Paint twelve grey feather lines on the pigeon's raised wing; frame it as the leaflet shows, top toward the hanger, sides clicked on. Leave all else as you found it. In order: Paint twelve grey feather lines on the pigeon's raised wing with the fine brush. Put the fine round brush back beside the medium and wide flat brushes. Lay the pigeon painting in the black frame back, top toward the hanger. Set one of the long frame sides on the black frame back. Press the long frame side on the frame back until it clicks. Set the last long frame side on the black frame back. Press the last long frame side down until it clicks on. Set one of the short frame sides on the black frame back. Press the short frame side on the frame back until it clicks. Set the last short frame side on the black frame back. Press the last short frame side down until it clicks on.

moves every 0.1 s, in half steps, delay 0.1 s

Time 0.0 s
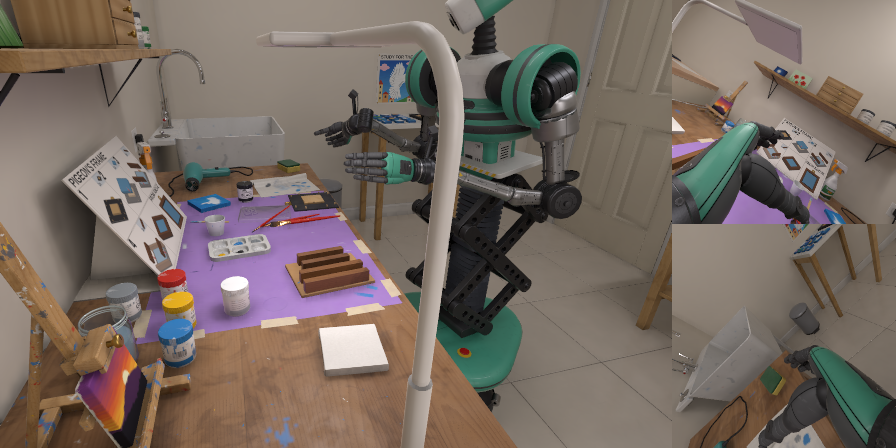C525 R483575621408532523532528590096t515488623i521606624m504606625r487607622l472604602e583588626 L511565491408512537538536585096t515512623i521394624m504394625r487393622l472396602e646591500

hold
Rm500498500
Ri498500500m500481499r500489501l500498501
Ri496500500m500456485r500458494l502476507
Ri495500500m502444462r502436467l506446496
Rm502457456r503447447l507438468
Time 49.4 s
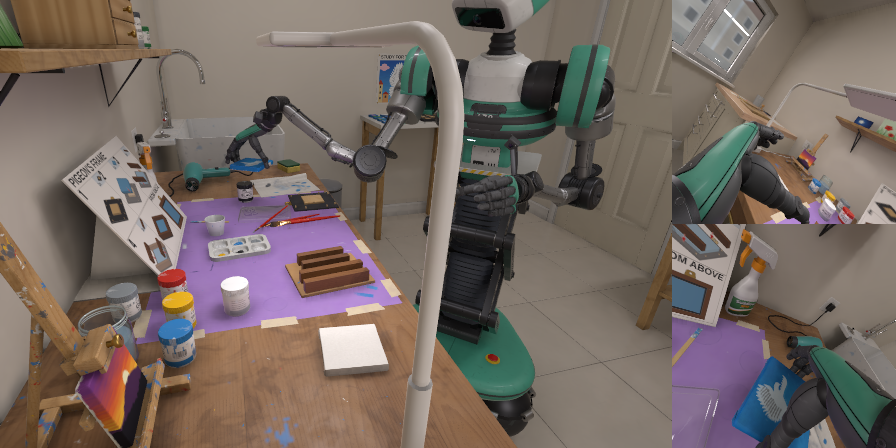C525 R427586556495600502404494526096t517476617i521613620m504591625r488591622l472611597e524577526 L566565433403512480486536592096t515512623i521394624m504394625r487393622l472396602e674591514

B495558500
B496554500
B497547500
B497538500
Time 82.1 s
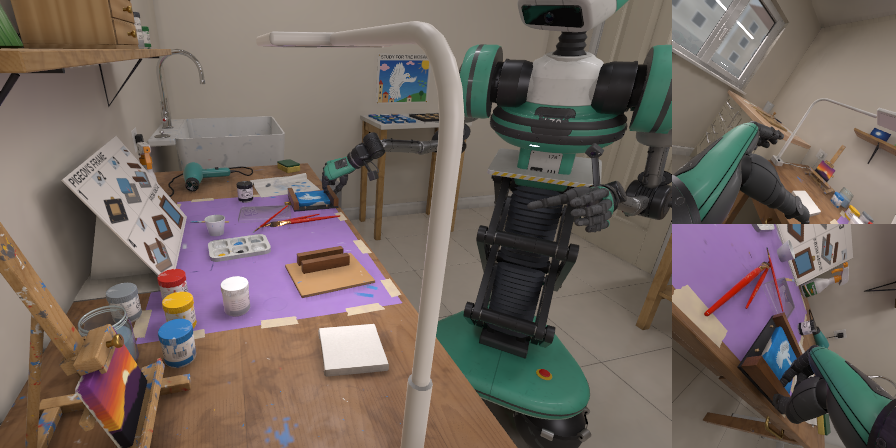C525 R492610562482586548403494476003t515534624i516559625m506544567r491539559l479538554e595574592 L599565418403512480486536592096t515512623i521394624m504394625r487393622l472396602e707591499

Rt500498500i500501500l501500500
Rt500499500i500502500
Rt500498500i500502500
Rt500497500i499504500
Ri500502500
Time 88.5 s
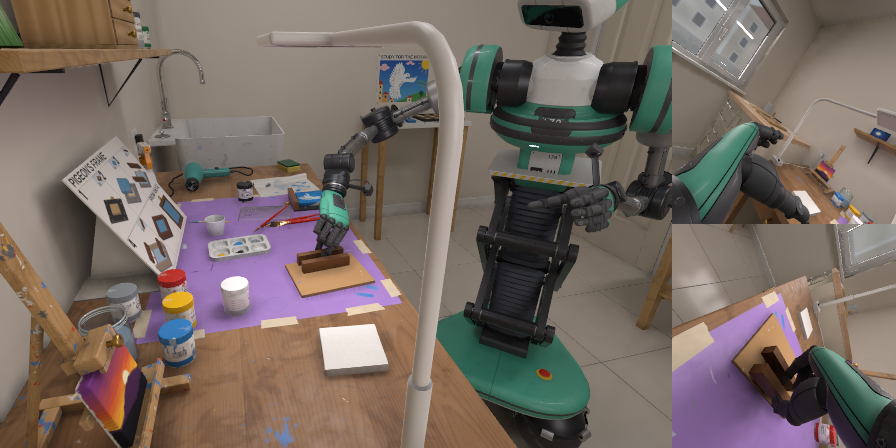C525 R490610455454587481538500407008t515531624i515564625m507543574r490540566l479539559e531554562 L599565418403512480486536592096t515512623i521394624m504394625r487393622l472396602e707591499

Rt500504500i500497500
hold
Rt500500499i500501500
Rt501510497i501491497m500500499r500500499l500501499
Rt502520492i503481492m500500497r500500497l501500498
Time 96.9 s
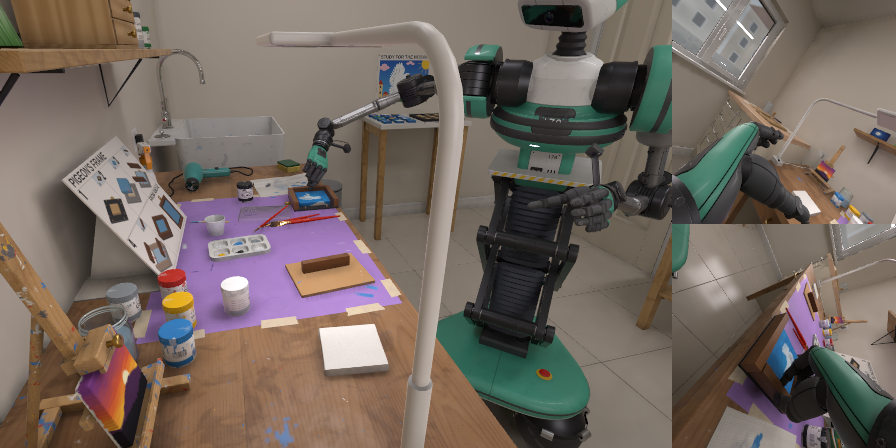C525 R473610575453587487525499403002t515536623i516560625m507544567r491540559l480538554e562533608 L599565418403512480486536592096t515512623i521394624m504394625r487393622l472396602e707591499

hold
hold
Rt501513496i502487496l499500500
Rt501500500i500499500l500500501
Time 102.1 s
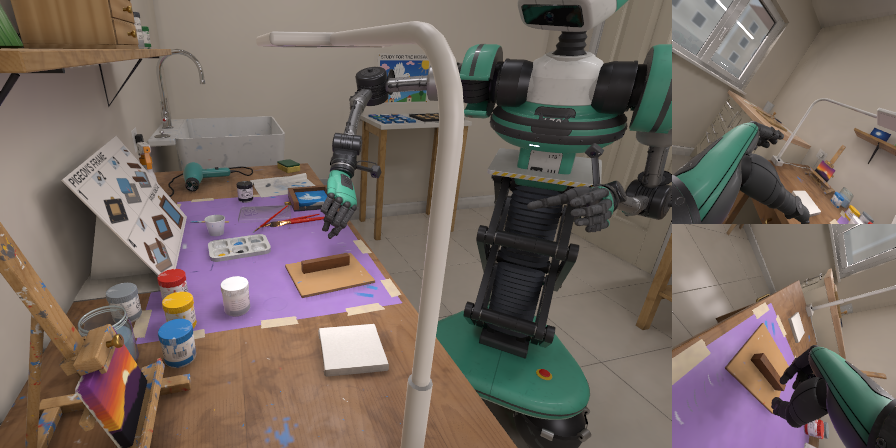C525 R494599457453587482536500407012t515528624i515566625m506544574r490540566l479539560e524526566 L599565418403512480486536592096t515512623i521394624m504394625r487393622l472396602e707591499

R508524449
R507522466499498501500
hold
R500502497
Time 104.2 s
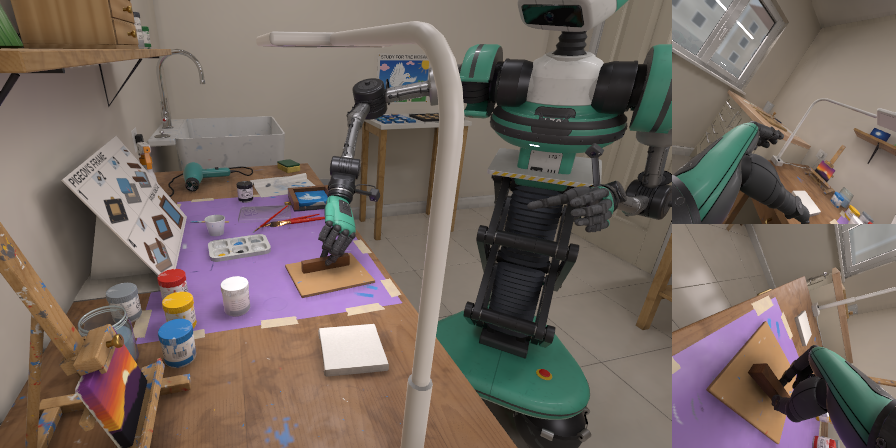C525 R493610446453587481538500407005t515532625i516560626m506544574r490540566l479539560e521534552 L599565418403512480486536592096t515512623i521394624m504394625r487393622l472396602e707591499

Rt502521492i503479491m500500497r500500497l501500497
Rt503528488i505473487
Ri505475488m500500497r500500497l501501497
Rt503528488i505473487m500500497r500500497l501501497
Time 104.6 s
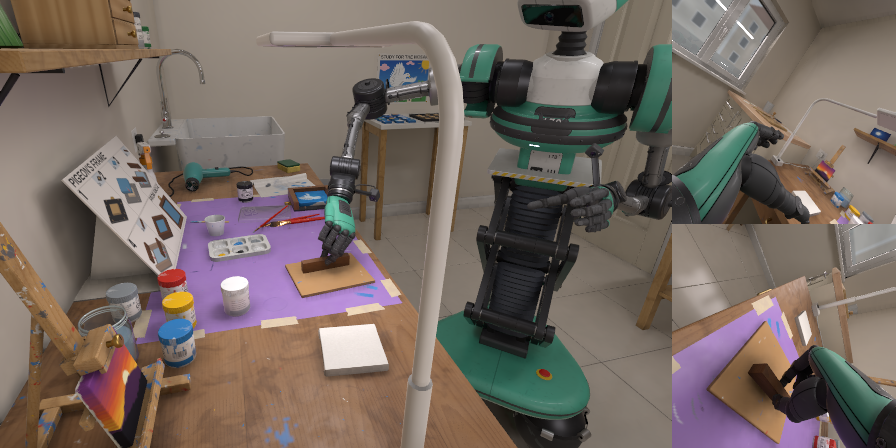C525 R493610446453587481538500407003t515534624i516558625m506544572r490540563l479539557e521534552 L599565418403512480486536592096t515512623i521394624m504394625r487393622l472396602e707591499

Rm500500497
Rm500500497r500500497l500500498
Rl501498500
Rm500500498l501498500
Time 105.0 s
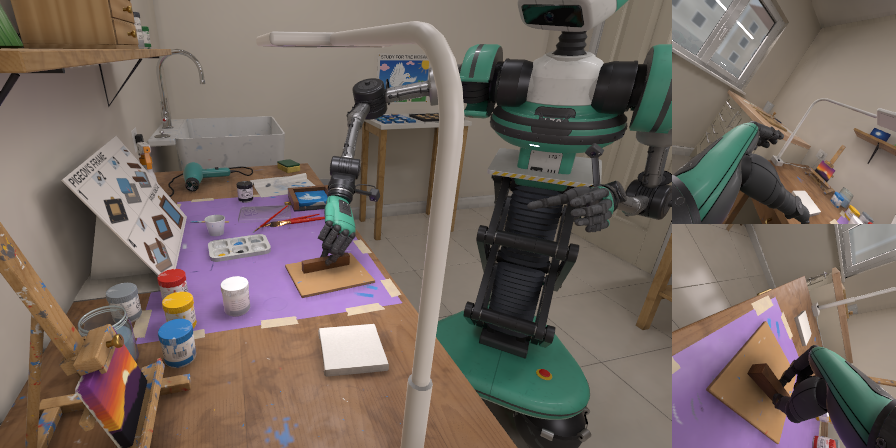C525 R493610446453586481538500407003t515534624i517558626m506544568r490540559l479539554e521534552 L599565418403512480486536592096t515512623i521394624m504394625r487393622l472396602e707591499

hold
Rr500501499
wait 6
R500472500
R500446508
R495434542499502499500
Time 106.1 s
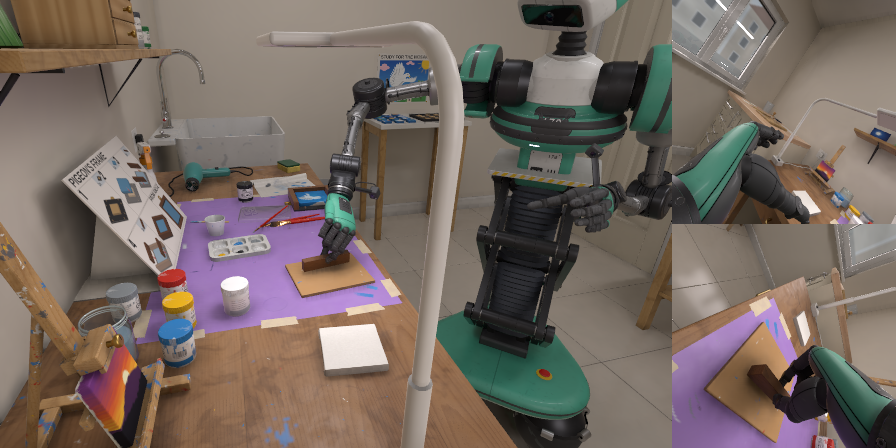C525 R493607446453586481538500407003t515534624i517558626m506544567r490540559l479538554e521533552 L599565418403512480486536592096t515512623i521394624m504394625r487393622l472396602e707591499

R492448580
R490464607499504499500
R488480617497504500500
R487490623499504499500
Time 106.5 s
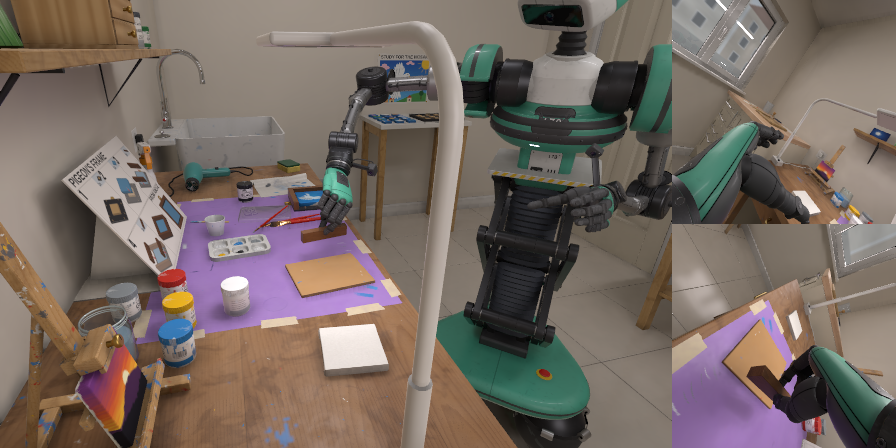C525 R491597463454587481535499407002t514534624i517558626m506544567r490540559l479538554e524526566 L599565418403512480486536592096t515512623i521394624m504394625r487393622l472396602e707591499

R487492623499504499500e546462586
R487494623499504499500
R486496621499504499500
R486500624499506499500
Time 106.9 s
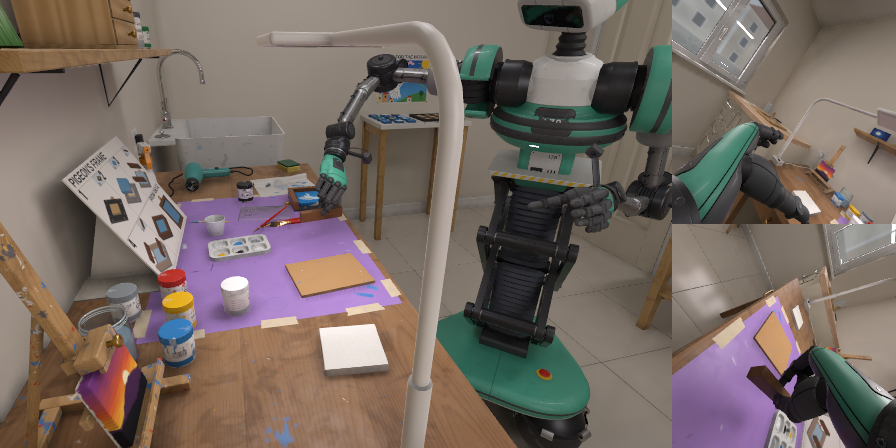C525 R488595488453586481533497406002t514534624i517558626m506544567r490540559l479538554e533518584 L599565418403512480486536592096t515512623i521394624m504394625r487393622l472396602e707591499

R487504623
R487506623499504499500
R486508621499504499500
R486510618499504499500
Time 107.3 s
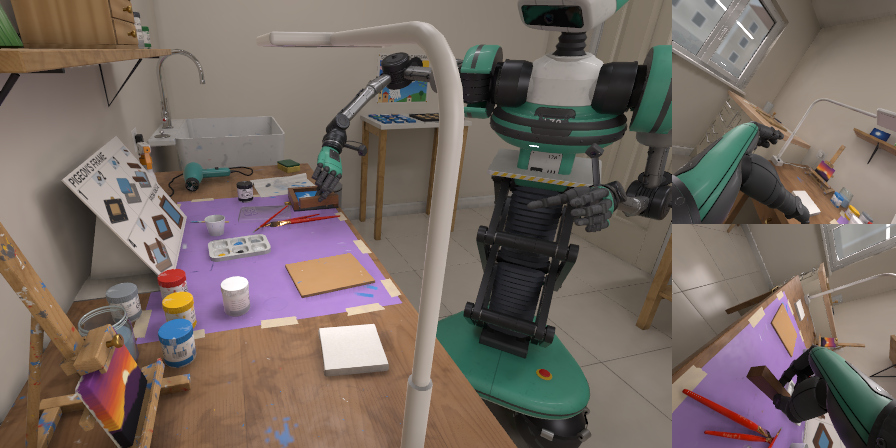C525 R485596513453587482529496404002t514534624i517558626m506544567r490540559l479538554e546516599 L599565418403512480486536592096t515512623i521394624m504394625r487393622l472396602e707591499

R488510611499504499500
R489512597500504500500
R491514582500504500500
R493516563
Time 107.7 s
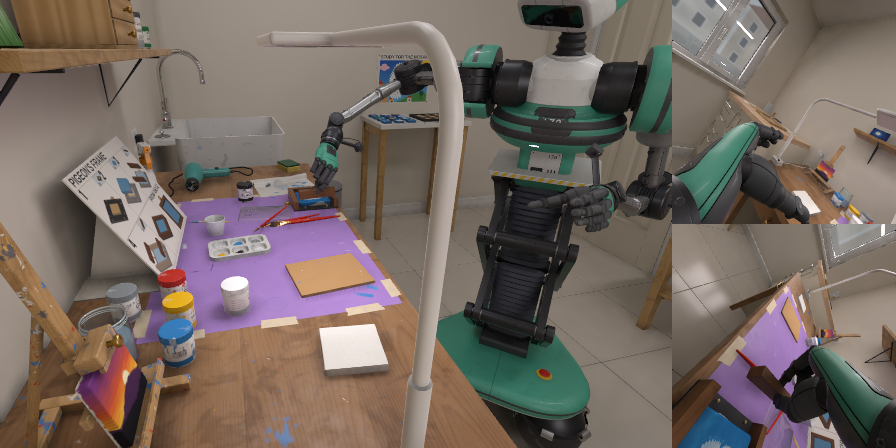C525 R483598535453586482527495404002t514534624i517558626m506544567r490540559l479538554e559522607 L599565418403512480486536592096t515512623i521394624m504394625r487393622l472396602e707591499

R494516546500502500500
R496512525
hold
hold
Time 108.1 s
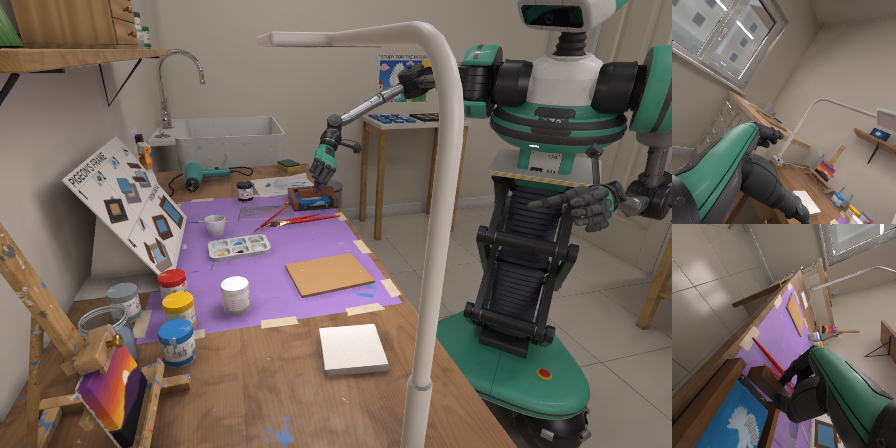C525 R481601544453586483525494403002t514534624i517558626m506544567r490540559l479538554e562525609 L599565418403512480486536592096t515512623i521394624m504394625r487393622l472396602e707591499

hold
hold
R500500500499504499500
R500500500496508498500
R501502499494512497500
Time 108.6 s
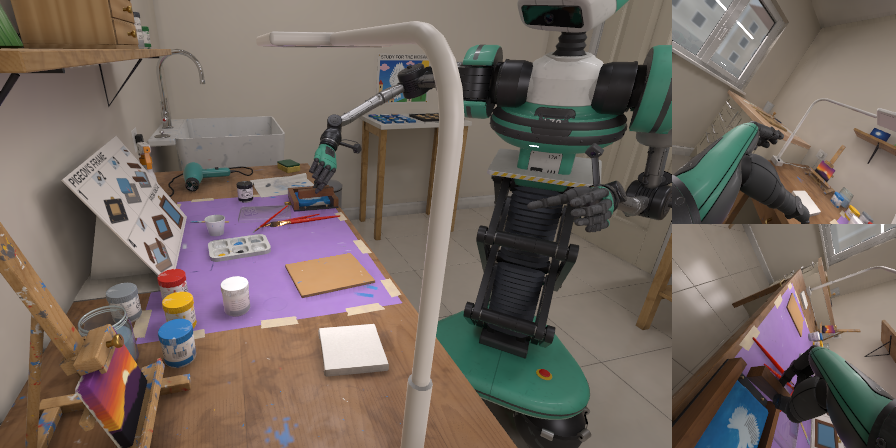C525 R481601543453587483524494403002t514534624i517558626m506544567r490540559l479538554e562525609 L599565418403512480486536592096t515512623i521394624m504394625r487393622l472396602e707591499

R500502497494512500500
R499504499496506504500
R499506499495502507500
R500508500
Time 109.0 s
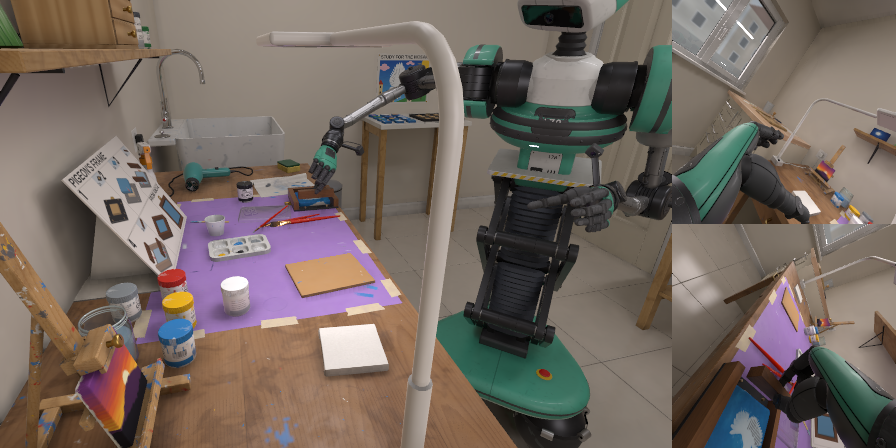C525 R481602543452586483518491402002t514534624i517558626m506544567r490540559l479538554e564526609 L599565418403512480486536592096t515512623i521394624m504394625r487393622l472396602e707591499

R500506500500500503500
R501504501500500503500
R501506501
R503504500
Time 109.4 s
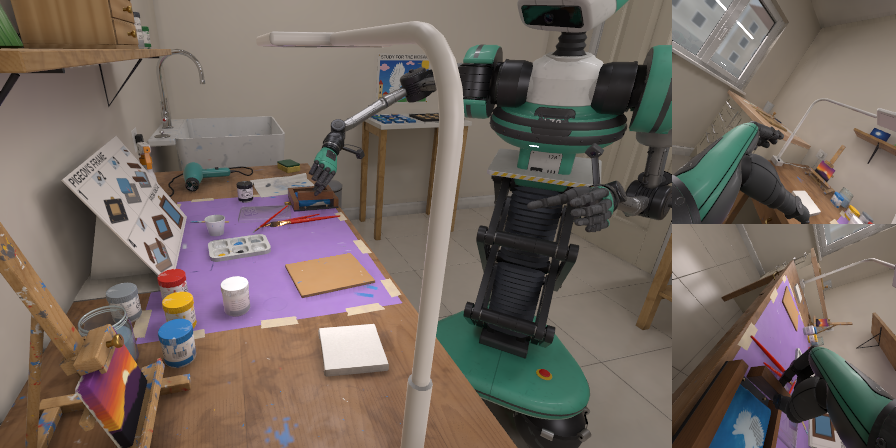C525 R481603543449584482518490402002t514534624i517558626m506544567r490540559l479538554e565528610 L599565418403512480486536592096t515512623i521394624m504394625r487393622l472396602e707591499

R504502502
hold
R503500500500500497500
R501502499502498493500
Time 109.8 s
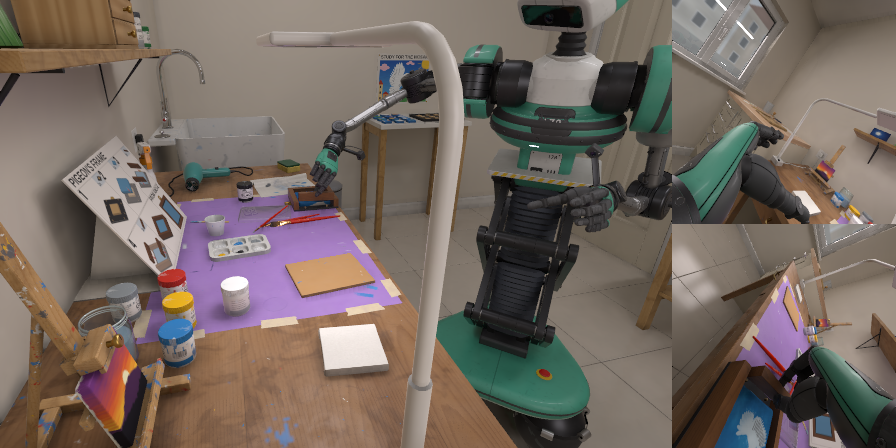C525 R482604543449584482518490402002t514534624i517558626m506544567r490540559l479538554e566529610 L599565418403512480486536592096t515512623i521394624m504394625r487393622l472396602e707591499

R500504500503498492500
R499504501
R500506500
R500514500
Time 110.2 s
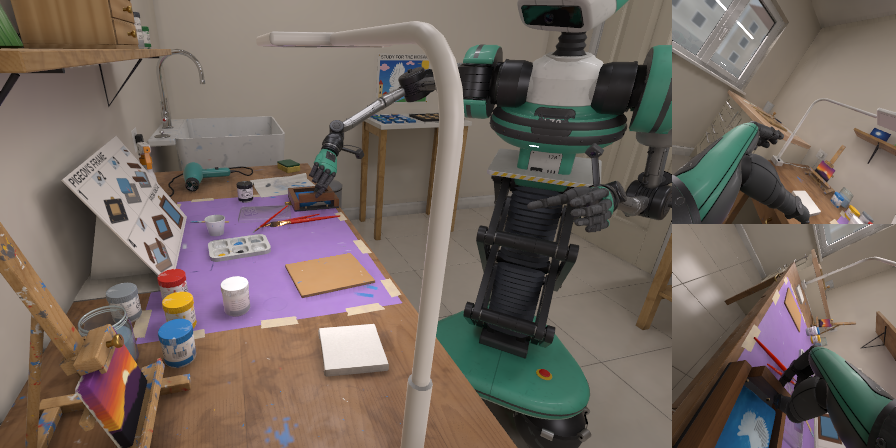C525 R482605543453587483518491402002t514534624i517558626m506544567r490540559l479538554e564528609 L599565418403512480486536592096t515512623i521394624m504394625r487393622l472396602e707591499

R500518500
R500512500
hold
hold
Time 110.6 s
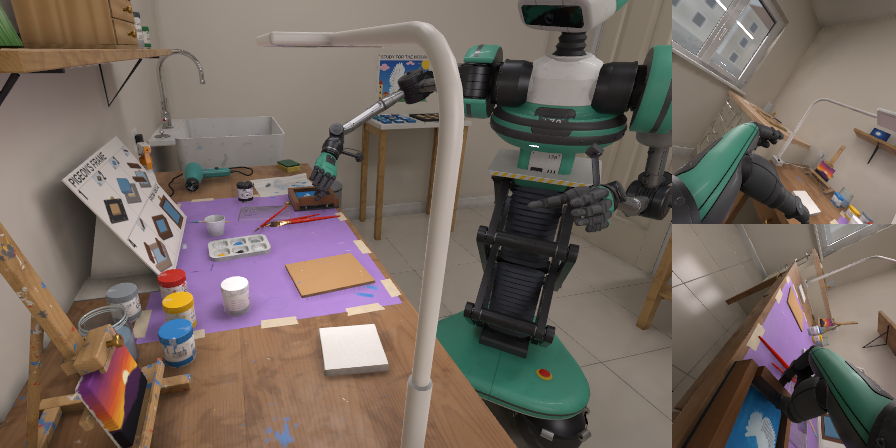C525 R482608543453587483518491402002t514534624i517558626m506544567r490540559l479538554e563530609 L599565418403512480486536592096t515512623i521394624m504394625r487393622l472396602e707591499

R500500500
hold
R501502499500502500500
R501502499501504501500
R501504499
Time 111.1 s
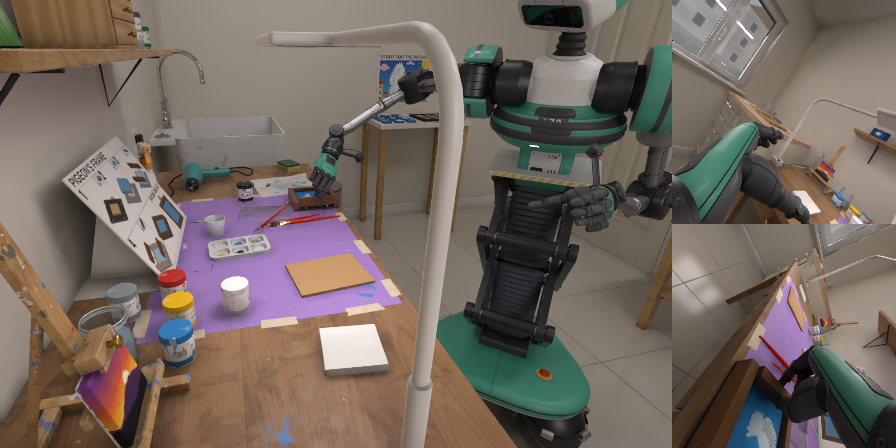C525 R482608543453587483518491402002t514534624i517558626m506544567r490540559l479538554e563530609 L599565418403512480486536592096t515512623i521394624m504394625r487393622l472396602e707591499

R501506499
R500508500
R500508500
hold
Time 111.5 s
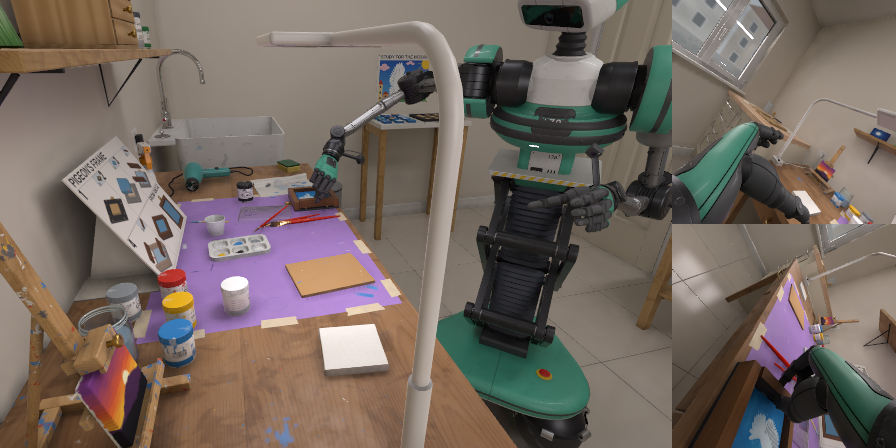C525 R482609543452586484517491402002t513534624i517558626m506544567r490540559l479538554e563530609 L599565418403512480486536592096t515512623i521394624m504394625r487393622l472396602e707591499

hold
hold
Rt503514496i502486495
Rt501500500i500499500
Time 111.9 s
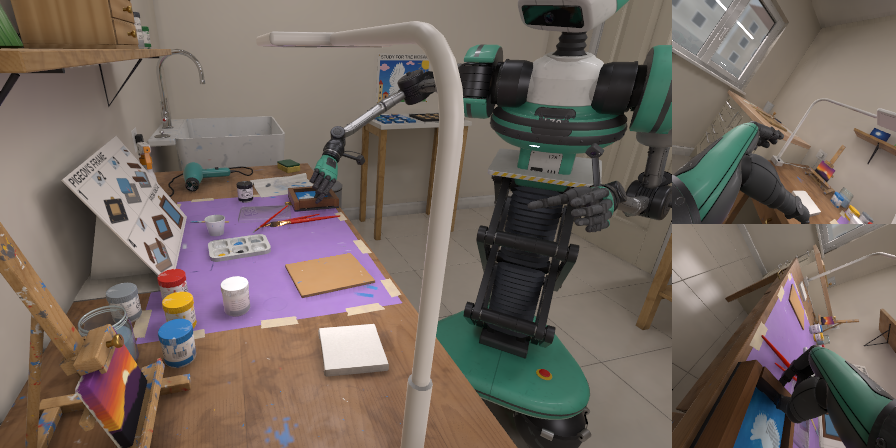C525 R482610543452586484517491402002t513534624i517559626m506544567r490540559l479538554e563530609 L599565418403512480486536592096t515512623i521394624m504394625r487393622l472396602e707591499

Rt500499500i500501500
Rt500498500i499501500
Rt500498500i500502500
Ri500502500
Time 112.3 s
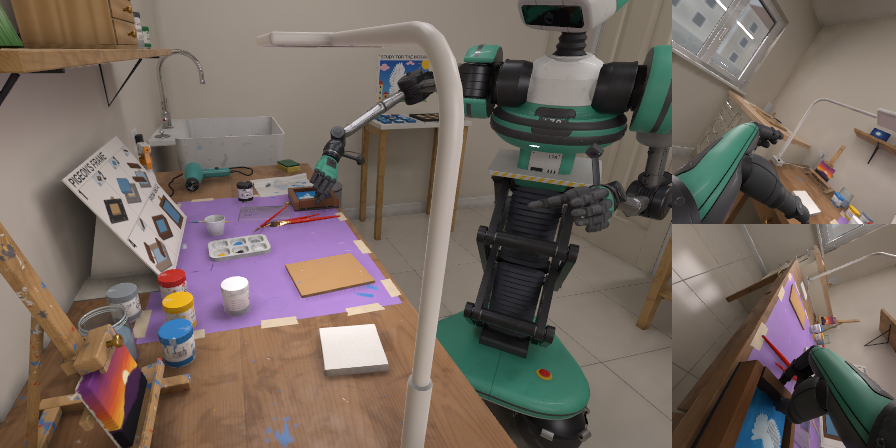C525 R482610543452586484517491402005t513532624i517561626m506544567r490540559l479538554e563530609 L599565418403512480486536592096t515512623i521394624m504394625r487393622l472396602e707591499

Rt501495500i499505499m500500502r500500502l500500501
Rt502494500m500499505r500498503l500500503
Rt503494500r500500506
Ri499501500m500499504
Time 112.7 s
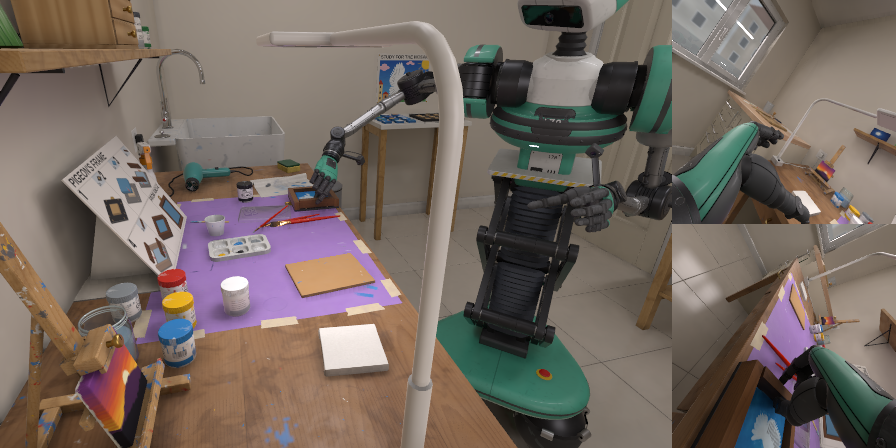C525 R482610543452586484517491402010t513529624i516565625m506544569r490540560l479538555e563530608 L599565418403512480486536592096t515512623i521394624m504394625r487393622l472396602e707591499

Rt503496501m500500502l500500501
Rt503497501m500500502r500500502l500500501
R500494506t504498501
R501480516l500501501
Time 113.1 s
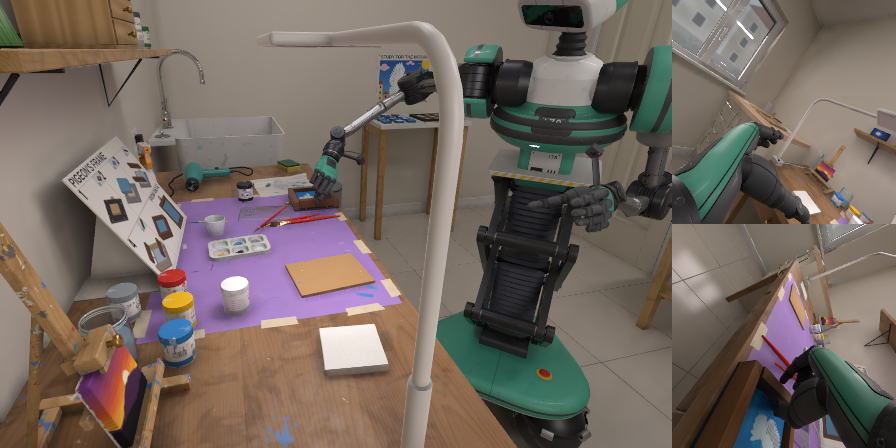C525 R482610543452586484517491402013t514527624i515566625m507543573r490540565l479538558e563530608 L599565418403512480486536592096t515512623i521394624m504394625r487393622l472396602e707591499

R500478521t502500501
R500490524t499502500l500501501
R499508520t498503500
R501518513
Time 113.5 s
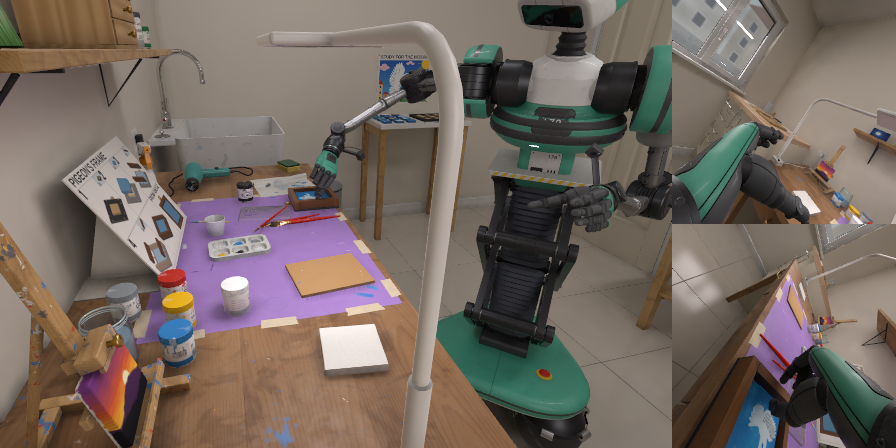C525 R482607547452586484517491402014t517525625i515566625m507543573r490540566l479539559e565529610 L599565418403512480486536592096t515512623i521394624m504394625r487393622l472396602e707591499

R501522507
R500528508
R497530508i501496500m500500501
R497530508
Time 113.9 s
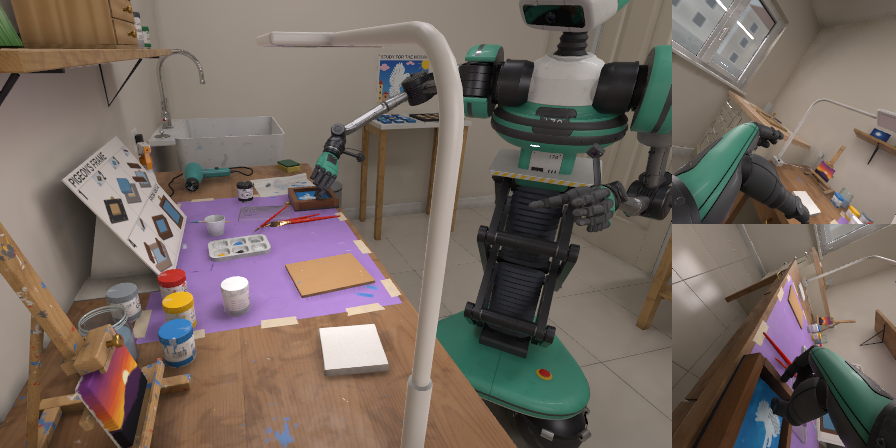C525 R482608548451586483517490402014t515528625i514570626m507543574r490540566l478539559e566532610 L600565418403512480485536592096t515512623i521394624m504394625r487393622l472396602e707591499

Ri501493500
Ri502491499
Ri502490499
R497524503i502489499
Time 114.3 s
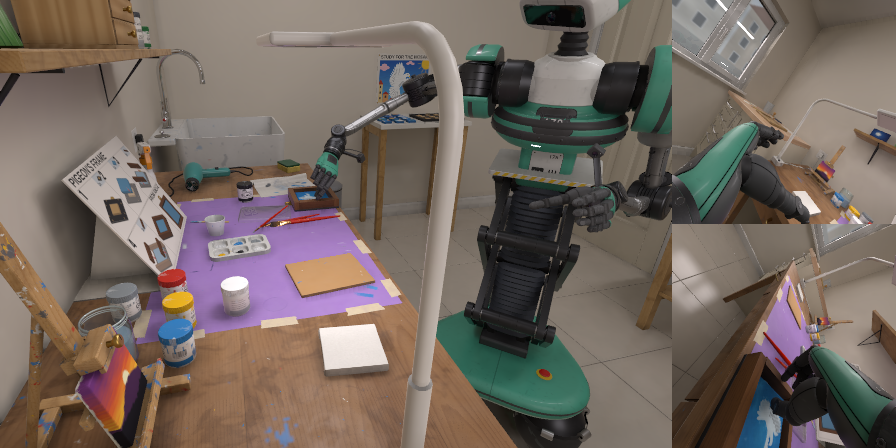C525 R482608548451585481517488402015t515528625i514571626m507543574r490540566l478539559e567533610 L600565418403512480485536592096t515512623i521394624m504394625r487393622l472396602e707591499

R497514503i502488498
R497506500i502488498
R499496499i502488498
R499492499i502489498
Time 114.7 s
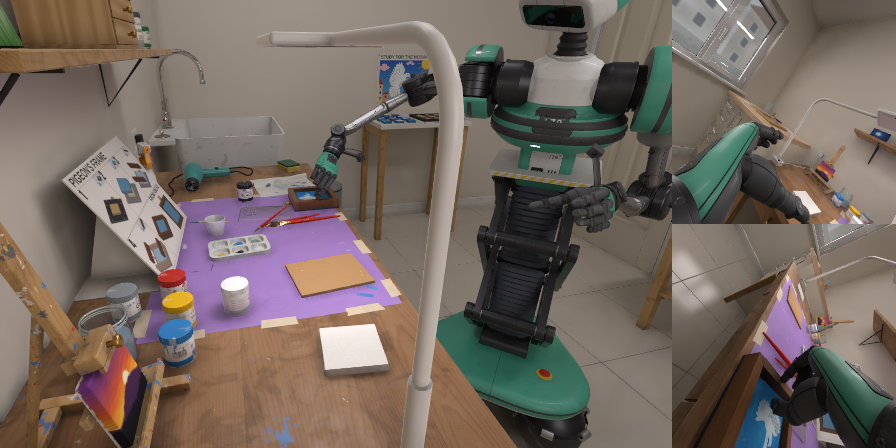C525 R482608548452586482517489402013t515528625i515567626m507543574r490540566l478539559e567532610 L599565418403512480485536592096t515512623i521394624m504394625r487393622l472396602e707591499

hold
Ri500504500
Ri499508501
hold
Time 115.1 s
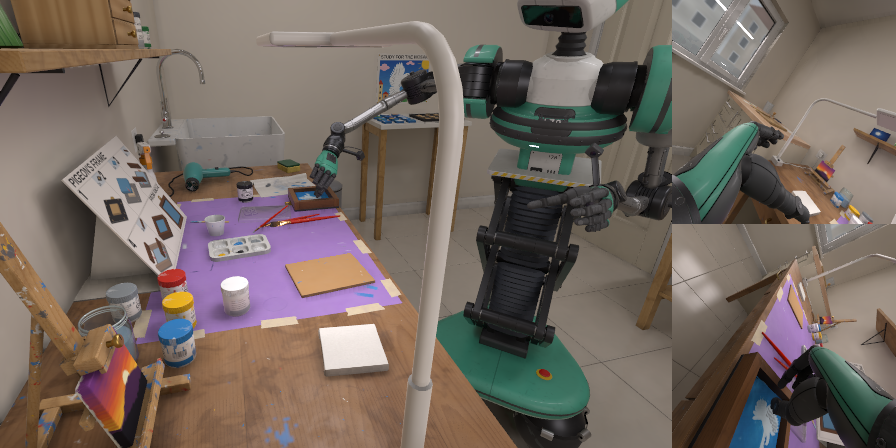C525 R482607548452586484517491402008t515528625i516558624m507543575r490540566l478539559e566530610 L599565418403512480486536592096t515512623i521394624m504394625r487393622l472396602e707591499

Rt500496500i499508501
Rt499491500i499511501
Rt500486499i500515500
Rt500483500i500517500
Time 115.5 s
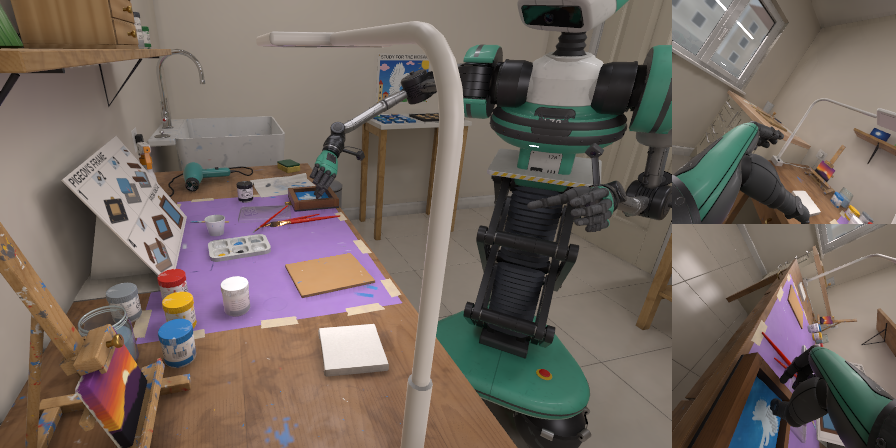C525 R482607548452586484517491402016t515525625i515569625m507543575r490540566l478539559e566530610 L599565418403512480486536592096t515512623i521394624m504394625r487393622l472396602e707591499

hold
Rt500493500
hold
hold
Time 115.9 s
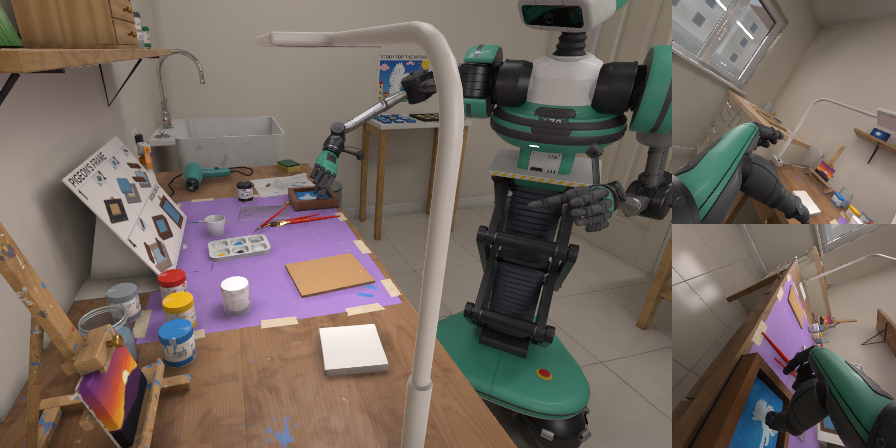C525 R482607548452586484517491402041t515509625i515585625m507543575r490540566l478539559e566530610 L599565418403512480486536592096t515512623i521394624m504394625r487393622l472396602e707591499

R500486500
R500462500e504474504
R486444494501502501500
R461440481504504504500
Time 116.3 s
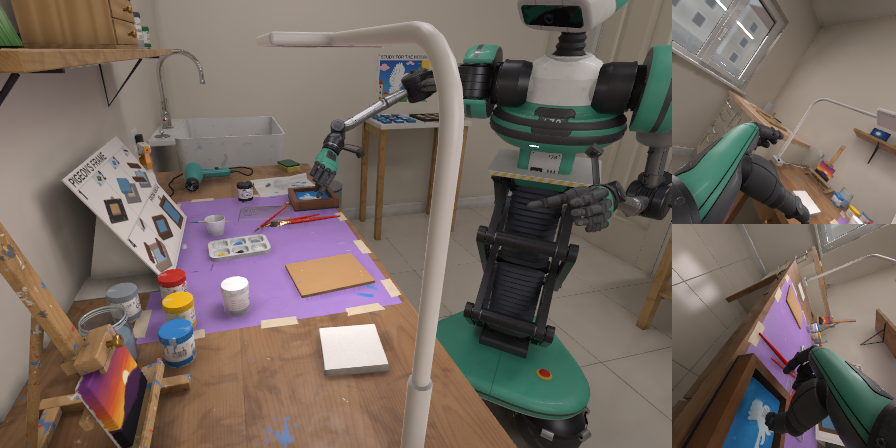C525 R482604548452586484517491402041t515508624i515585625m507543575r490540566l479539559e566528610 L599565418403512480486536592096t515512623i521394624m504394625r487393622l472396602e707591499

R441444468507506507500
R427450461510506508500
R425456460511506509500
R431460463508508509500
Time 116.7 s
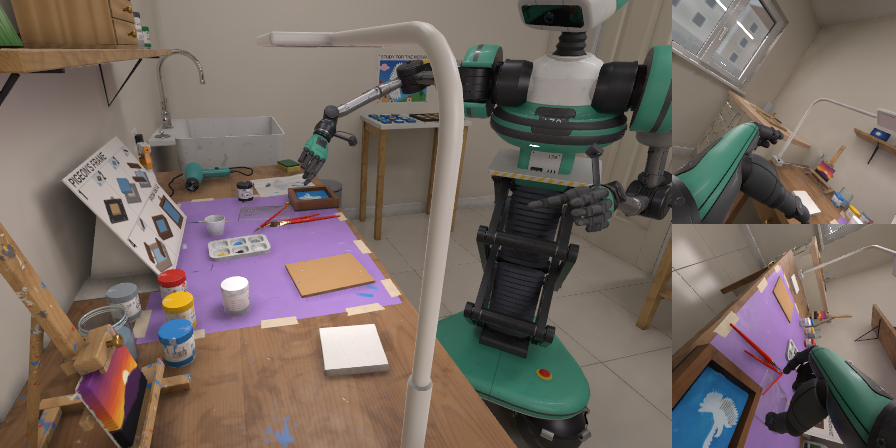C525 R471592543448585490514496401041t515508624i515585625m507543575r490540566l479539559e559521607 L599565418403512480486536592096t515512623i521394624m504394625r487393622l472396602e707591499

R443468471507506507500
R458476478505504506500
R477486486504502504500
R490492495
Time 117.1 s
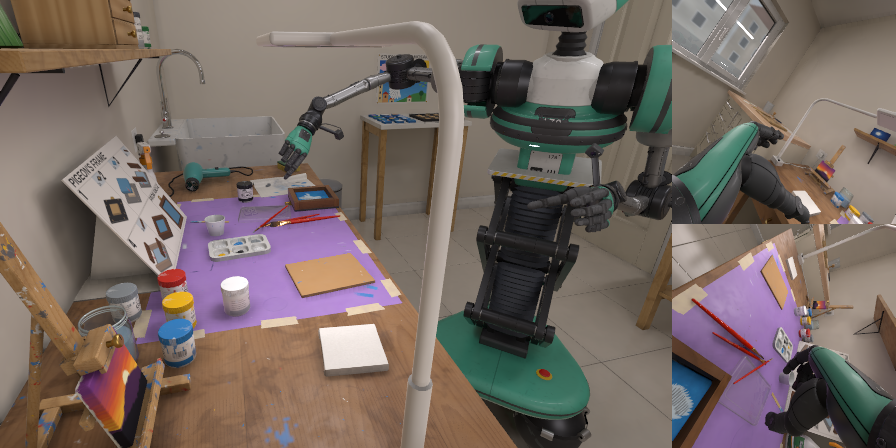C525 R459585536444583496510502400041t515508624i515585625m507543575r490540566l479539559e549517601 L599565418403512480486536592096t515512623i521394624m504394625r487393622l472396602e707591499

hold
hold
hold
hold
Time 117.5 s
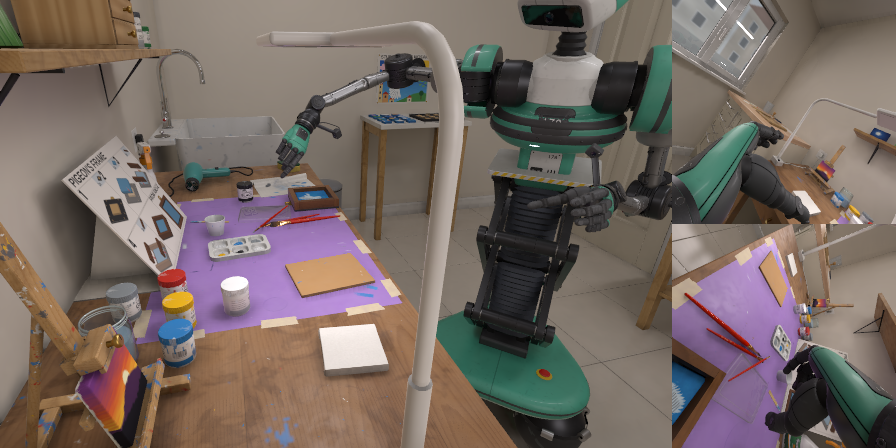C525 R457584536443582497509503400041t515508624i515585625m507543575r490540566l479539559e548516600 L599565418403512480486536592096t515512623i521394624m504394625r487393622l472396602e707591499

hold
hold
hold
hold
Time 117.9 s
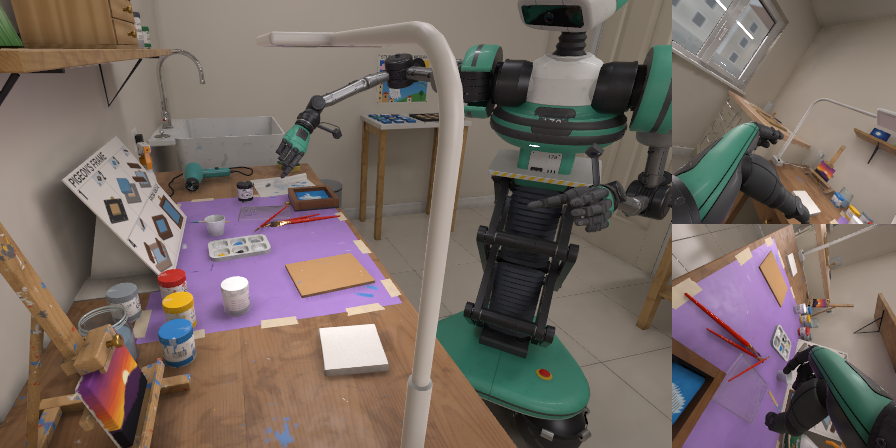C525 R457584535443582497509503400041t515508624i515585625m507543575r490540566l479539559e548517601 L599565418403512480486536592096t515512623i521394624m504394625r487393622l472396602e707591499

hold
hold
hold
hold
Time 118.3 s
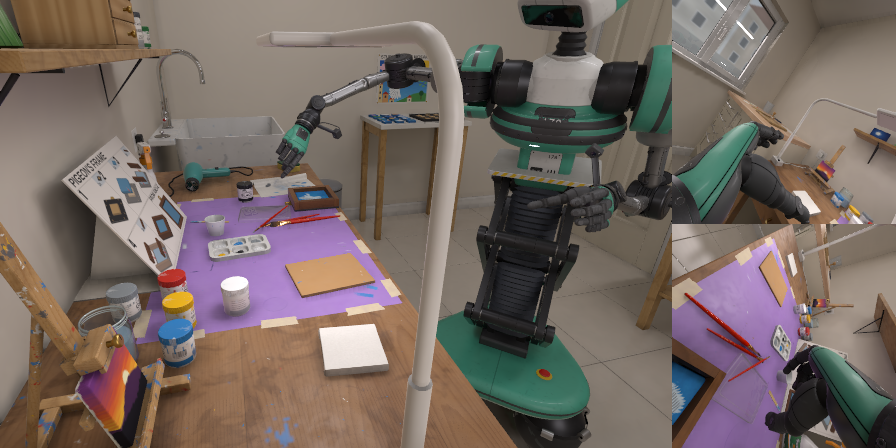C525 R457584536443582497509503400041t515508624i515585625m507543575r490540566l479539559e548517601 L599565418403512480486536592096t515512623i521394624m504394625r487393622l472396602e707591499

done
